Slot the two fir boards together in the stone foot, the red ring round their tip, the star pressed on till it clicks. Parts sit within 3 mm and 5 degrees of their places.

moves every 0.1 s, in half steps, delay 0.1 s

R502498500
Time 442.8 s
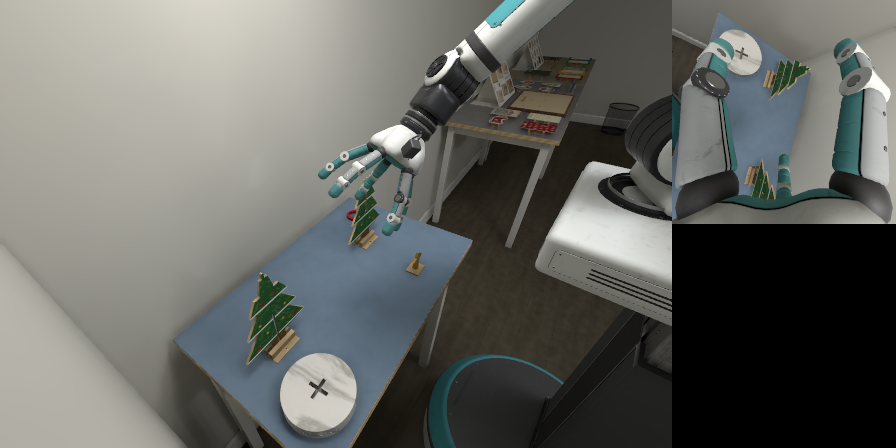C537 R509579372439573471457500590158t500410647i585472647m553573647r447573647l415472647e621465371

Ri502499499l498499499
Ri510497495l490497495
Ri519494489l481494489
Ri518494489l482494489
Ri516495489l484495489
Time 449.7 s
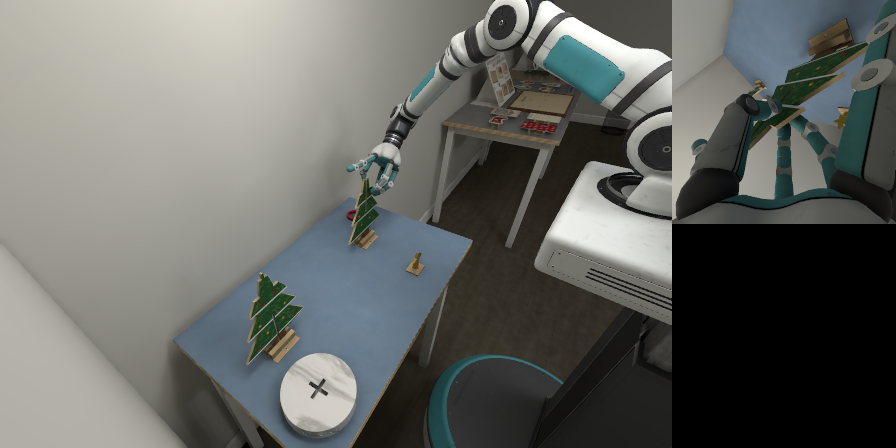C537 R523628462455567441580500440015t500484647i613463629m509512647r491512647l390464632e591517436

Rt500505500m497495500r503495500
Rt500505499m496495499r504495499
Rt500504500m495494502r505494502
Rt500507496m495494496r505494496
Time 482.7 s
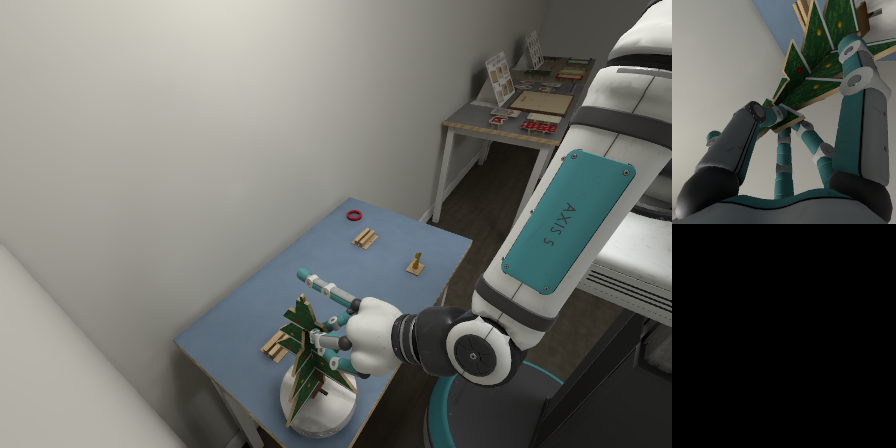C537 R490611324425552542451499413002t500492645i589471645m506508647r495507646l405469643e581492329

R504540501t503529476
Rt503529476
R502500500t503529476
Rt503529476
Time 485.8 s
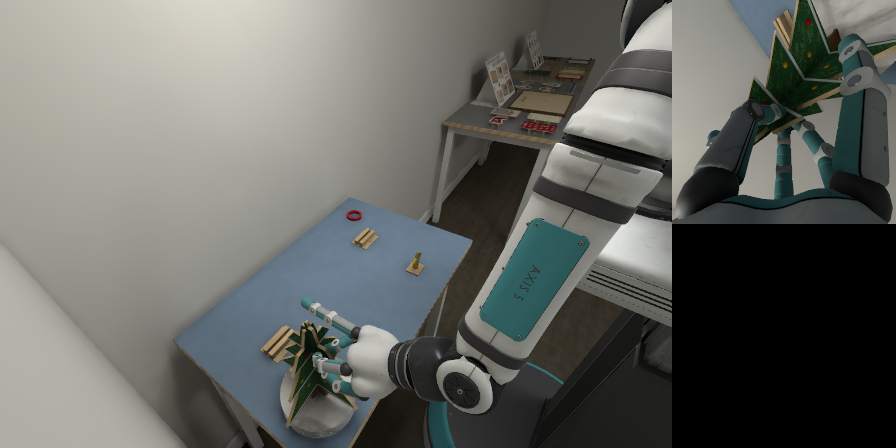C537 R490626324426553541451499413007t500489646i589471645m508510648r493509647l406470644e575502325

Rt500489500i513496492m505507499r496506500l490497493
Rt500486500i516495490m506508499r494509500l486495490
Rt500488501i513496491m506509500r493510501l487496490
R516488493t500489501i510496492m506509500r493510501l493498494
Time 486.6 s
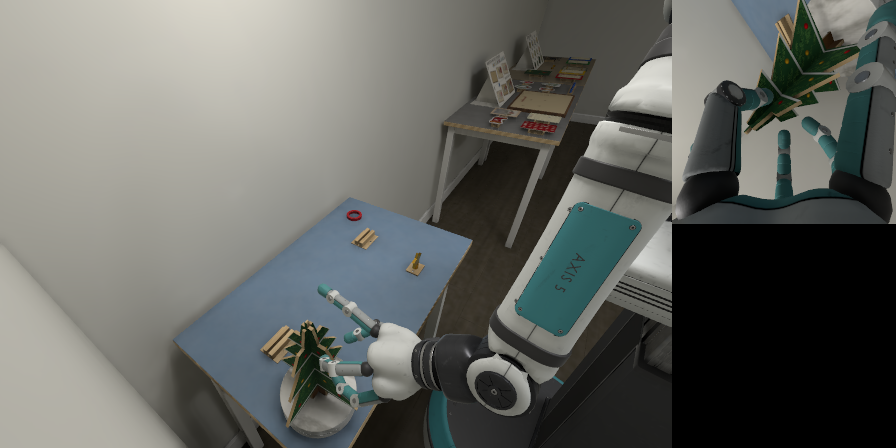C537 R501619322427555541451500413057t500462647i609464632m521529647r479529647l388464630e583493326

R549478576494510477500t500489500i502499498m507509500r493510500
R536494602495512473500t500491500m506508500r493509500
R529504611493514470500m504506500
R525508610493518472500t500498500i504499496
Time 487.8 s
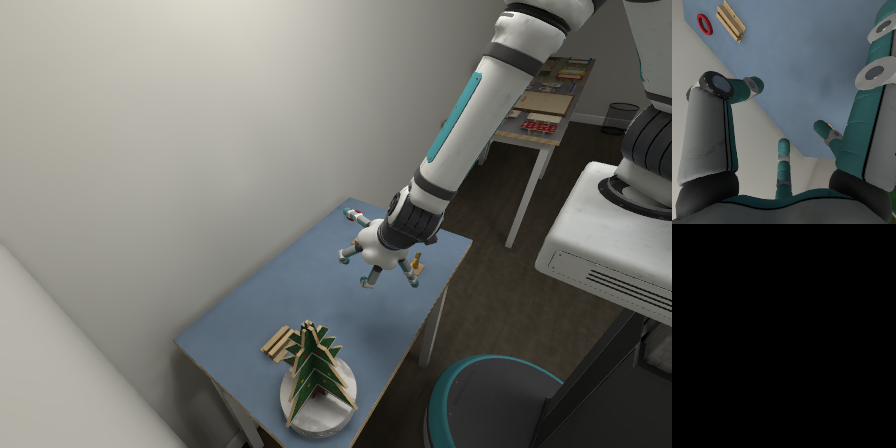C537 R513625385478584549427519435084t500450647i612463630m529540647r471540647l387464629e579484359

R491524608495522485500
R493526608494520487500
R495528609494520489500
R495528607492520488500
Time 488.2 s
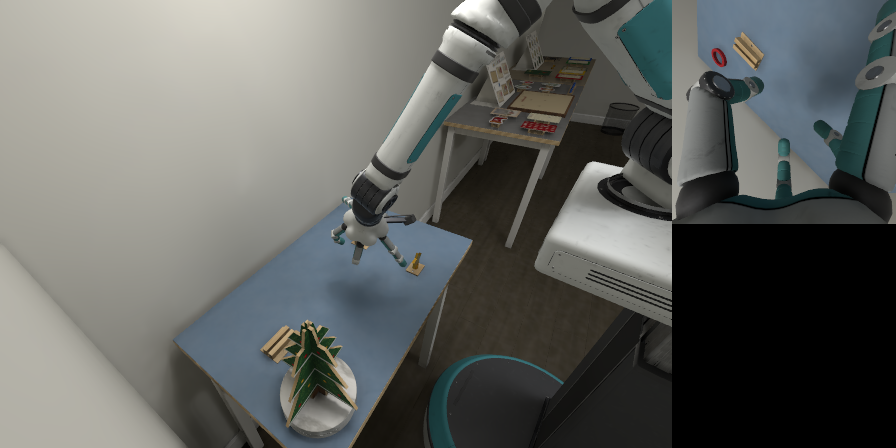C537 R511631408496588547419525446084t500450647i612463629m529540647r471540647l387464629e572490371

R495528607490518488500
R497530607488518490500
R501532608487518492500
R501532608485516493500
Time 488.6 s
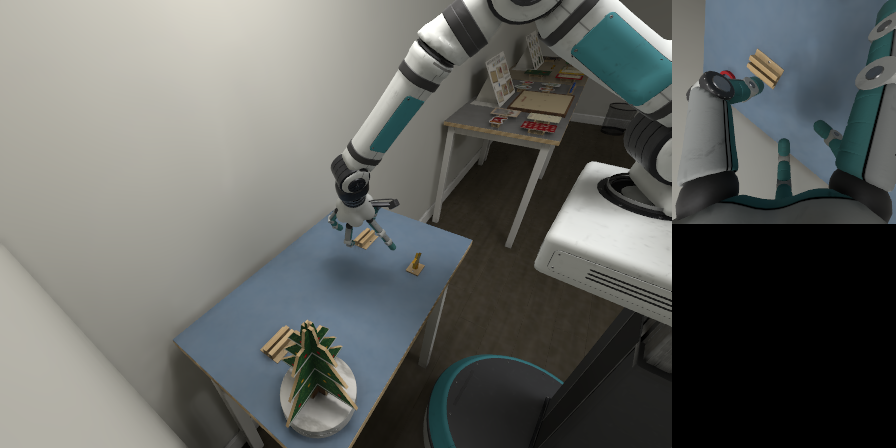C537 R510638431510592539415528456084t500450647i612463629m529540647r471540647l387464629e566500386

R503534608483514495500
R503534606482512499500
R505532607479510502500
R507530609479508504500
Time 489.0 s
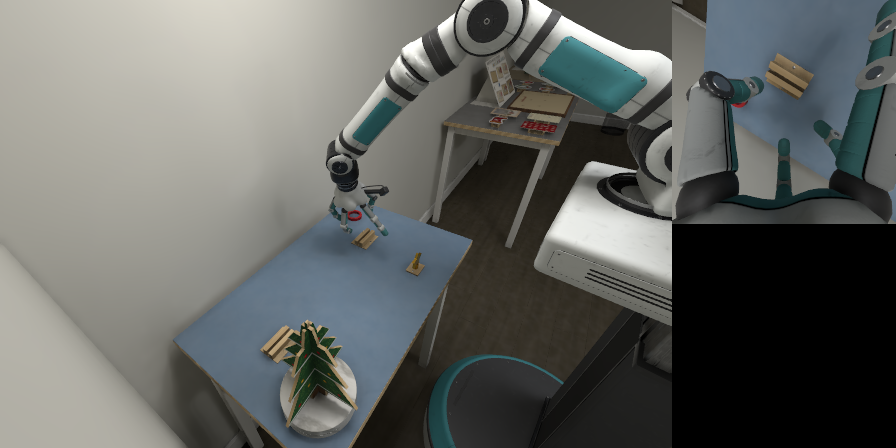C537 R510646453516595525411525461084t500450647i612463629m529540647r471540647l387464629e564512402

R506528611478506508500
R507526609479504513500
R507522609480502519500
R505522596482500519500
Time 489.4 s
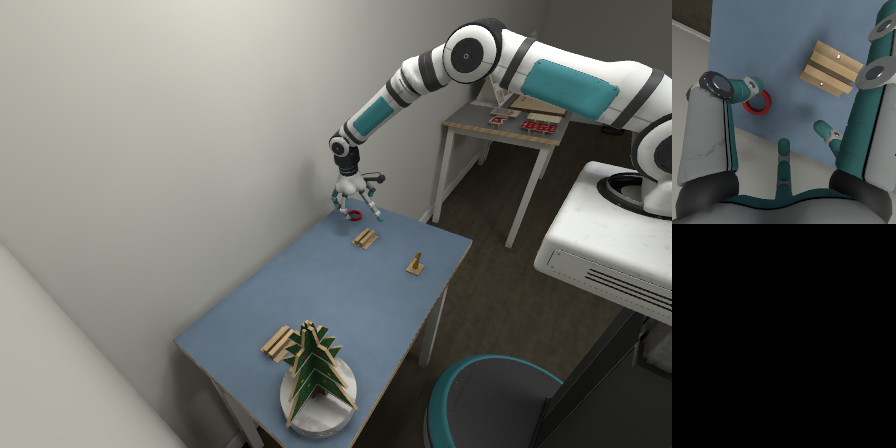C537 R511653476511599508408513462084t500450647i612463629m529540647r471540647l387464629e567527419

R505520576489498516500
R504516547494498513500
R502506521
hold
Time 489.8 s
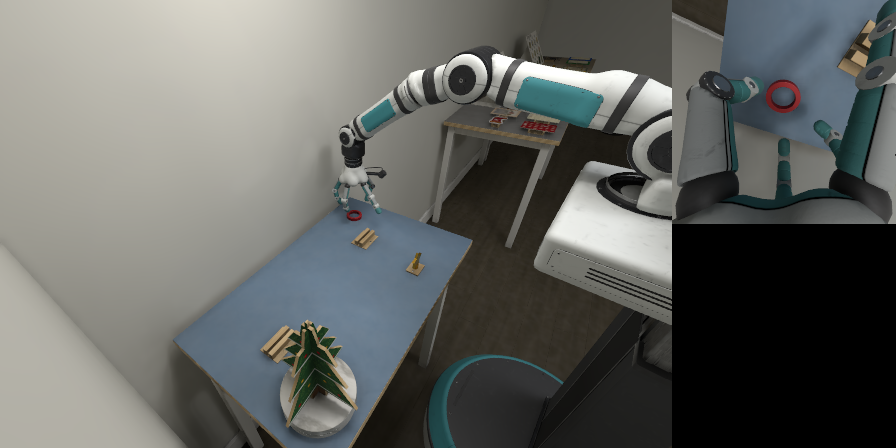C537 R511657491500600499408500461084t500450647i612463629m529540647r471540647l387464629e572540429

hold
hold
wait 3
R502496498
hold
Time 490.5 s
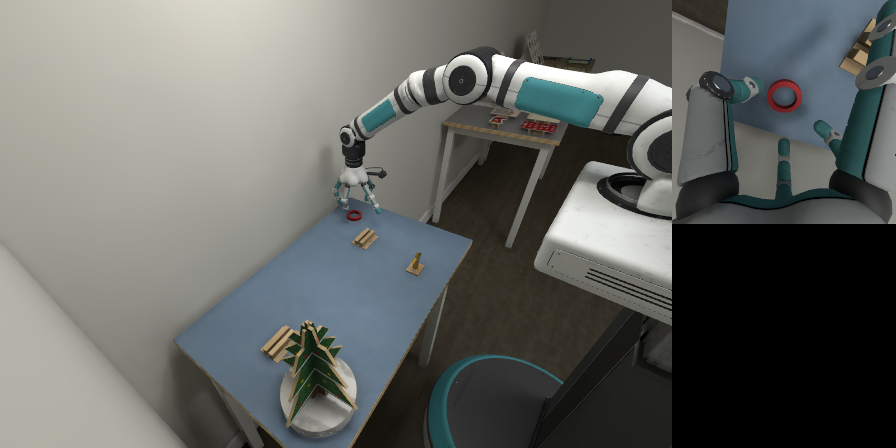C537 R511657491500600500408500461084t500450647i612463629m529540647r471540647l387464629e572540429

hold
hold
R502526500t500504500m498497500r502497500
R500552500t500505500m497496500r503496500
R502558498t500505500m497496500r503496500
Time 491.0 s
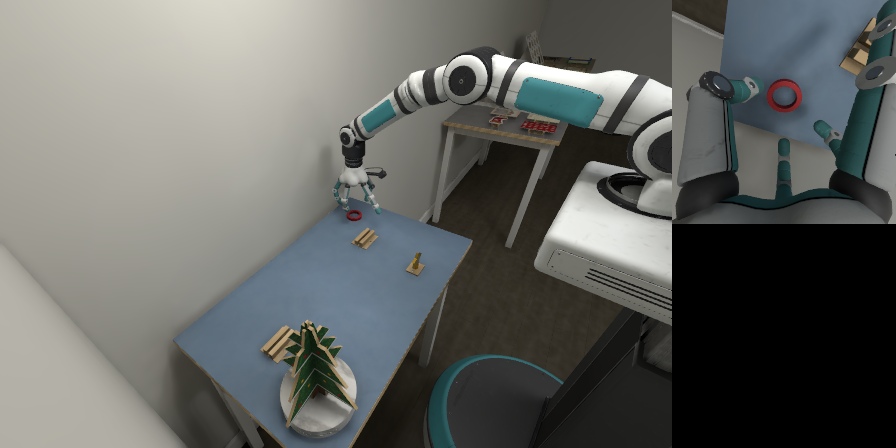C537 R511660490500600500408500461081t500452647i612463629m528539647r472539647l387464629e572545429

R500544500t500505500m497496500r503496500
R502532498t500505500m497496500r503496500
R502522498t500505500m497496500r503496500
R502508500t500505500m497496500r503496500
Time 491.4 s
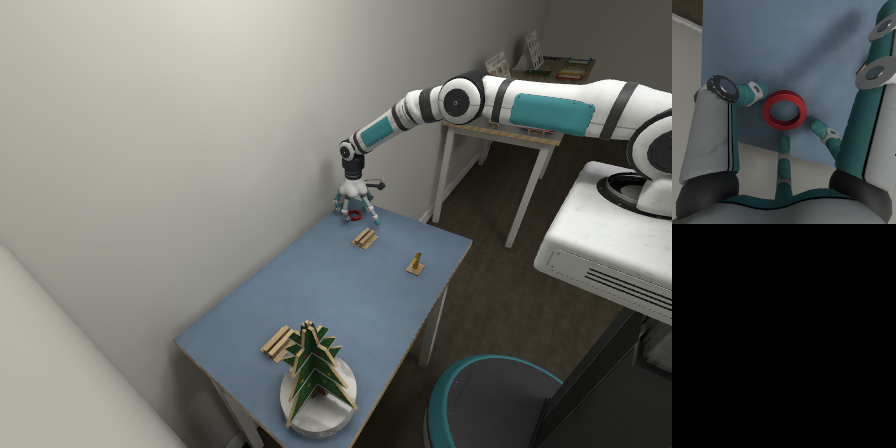C537 R511669490500600500408500461070t500458647i612463629m525535647r475535647l387464629e572552430

Rt500505500m497496500r503496500
R504500499t500505500m497496500r503496500
Rt500505500m497496500r503496500
Rt500505500m497496500r503496500
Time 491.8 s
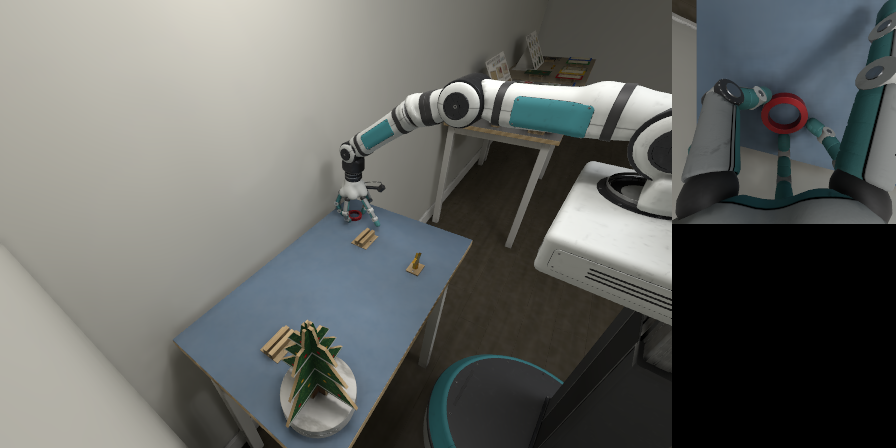C537 R510670491500600500408500461058t500464647i612463629m522531647r478531647l387464629e572553430

Rt500505500m497496500r503496500
Rt500503499m499498499r501498499
Rt500508496i496501503m496494497r504494497l504501503
Rt500513494i494502505m493490495r506491495l506502505
Rt500514494i494502505r507490496l506502505
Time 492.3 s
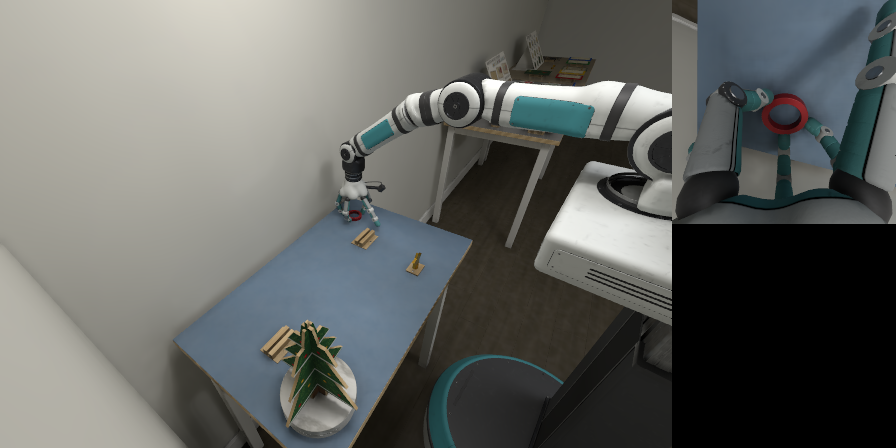C537 R510670491500600500408500461053t500467647i612464630m521529647r480528647l388464630e572553430

Rt500513495i494502505l506502505
Ri494502505l506502505
Ri494502504l506502504
Ri494502504l506502504
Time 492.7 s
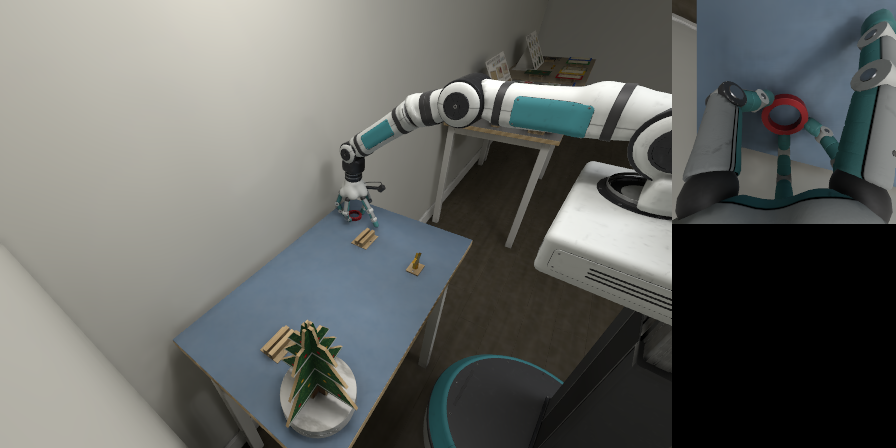C537 R510670491500600500408500461052t500467646i604466636m520528646r480528646l396466636e572553430

R502490498i494502504l507502504
R502482498i493502504r507491496l507502504
R502470500i493502504l507502504
R502464500i494502503l505502503
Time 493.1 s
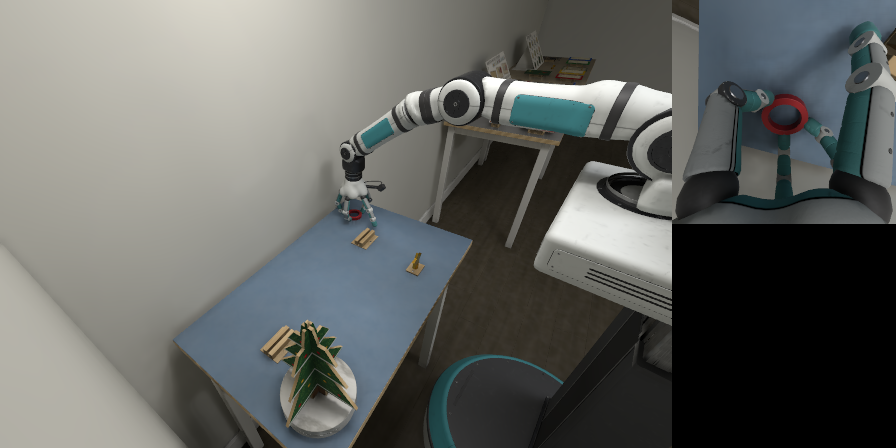C537 R510669490500600500408500461052t500467646i597468641m520528646r480528646l404469641e572551430

R502474500i495502503l505502503
hold
hold
hold
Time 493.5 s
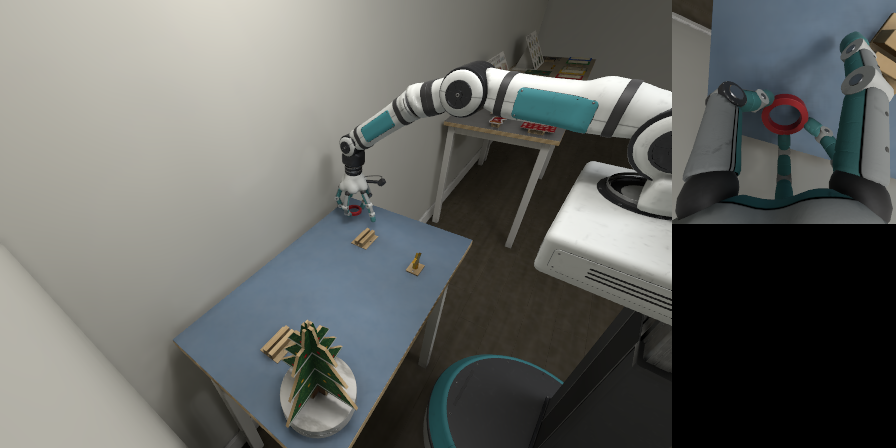C537 R510664490500600500408500461052t500467646i590471645m520528646r480528646l410471645e572547429

R498474477500502498500
R493452450502504498500
R483440424502506498500
R480448407501510496500
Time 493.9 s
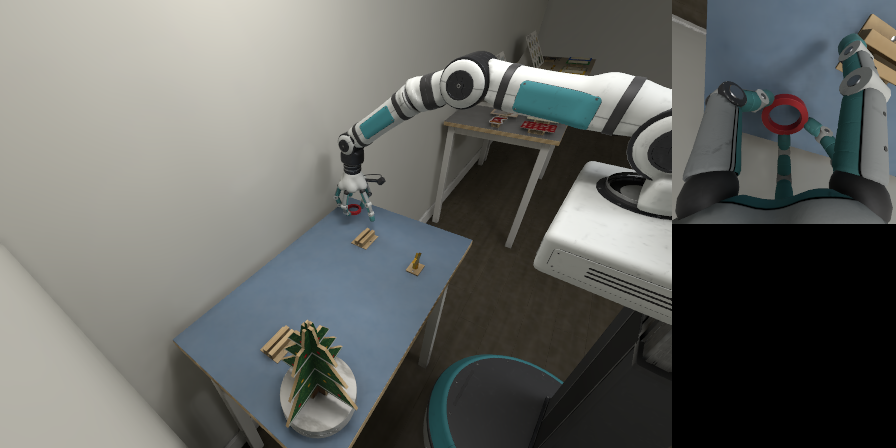C537 R509660486501600501407501462052t500467646i589471645m520528646r480528646l410471645e571539427

R479452401501510496500
R482454399500510498500
R484452399500510500500
R486452398500510500500
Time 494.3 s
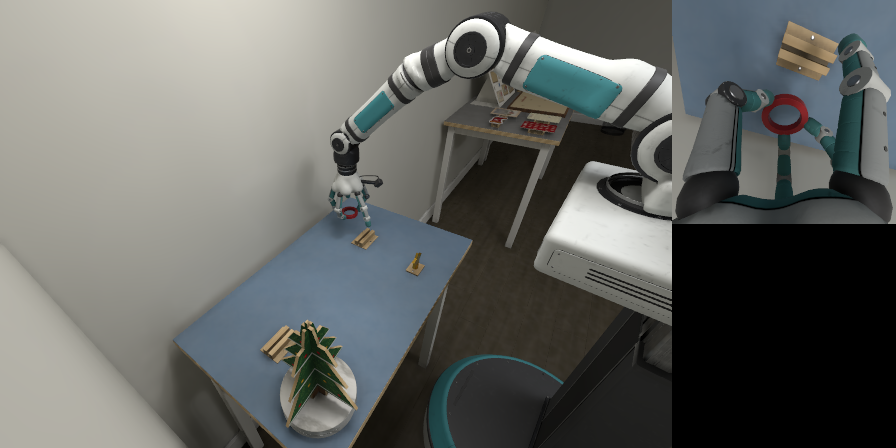C537 R505650465503600502405503469052t500468646i589471645m520528646r480528646l411471645e567523417

R486454398498510500500
R486454398498512500500
R486454400498512500500
R488454398500510500500
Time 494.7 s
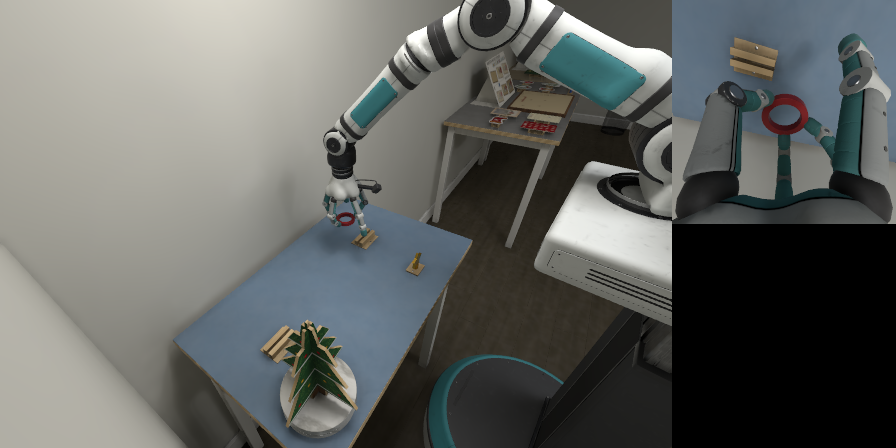C537 R501640443503600502403503477052t500468646i589471645m520528646r480528646l411471645e567509405

R488454398500510502500
R488454398498510502500
R490454399498510502500
R488454398498510502500
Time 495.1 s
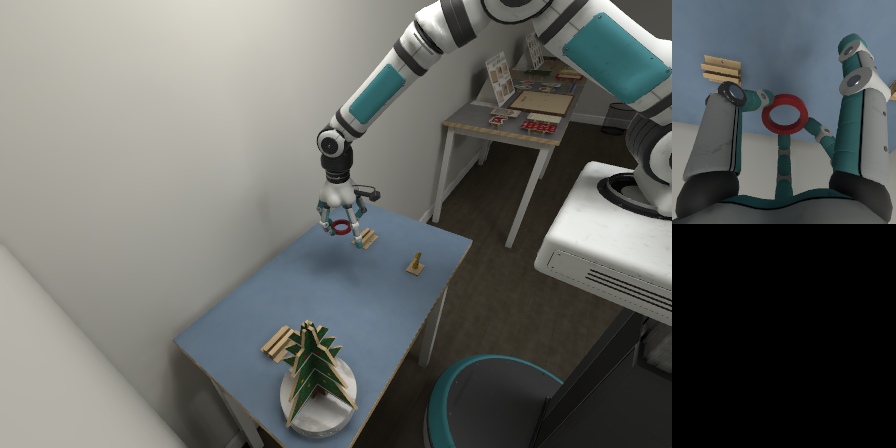C537 R498631421502600502401502484052t500468646i589471645m520528646r480528646l411471645e568500393

R488454398498512502500
R488454398498512500500
R486454398498510500500
R486454398498508502500
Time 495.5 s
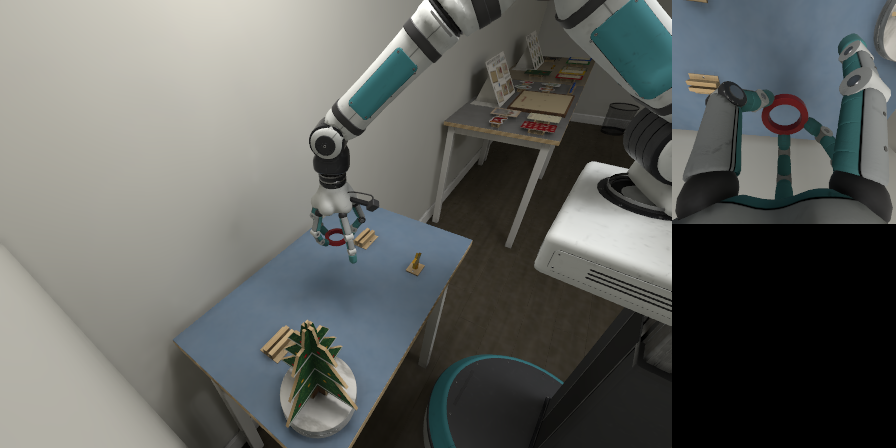C537 R495621399501600501400501493052t500468646i589471645m520528646r480528646l411471645e571492381

R486456398498510502500
R486456398498510502500
R484458398498508500500
R484458398498508500500
